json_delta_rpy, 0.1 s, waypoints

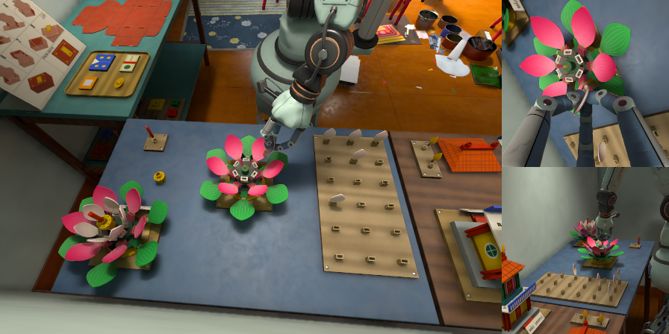R 330 -78 162, 19 -34 -92, -43 81 -39, 0, tips 0 -9 147, 6 5 145, -6 5 145. Base. Camera 687 -99 652, -50 -5 -86, -7 100 -1

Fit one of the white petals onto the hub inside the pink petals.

{"arm": {"position": {"x": 7.8, "y": -20.7, "z": -14.0}, "rotation": {"roll": -1.1, "pitch": 0.0, "yaw": 3.0}, "thumb": {"thumb_x": 0.0, "thumb_y": 9.3, "thumb_z": -4.7}, "index": {"index_x": -7.9, "index_y": -5.9, "index_z": -5.0}, "middle": {"middle_x": 8.3, "middle_y": -6.1, "middle_z": -6.1}}, "base": {"forward": -0.3, "left": -0.1, "turn_left": 0.0}}
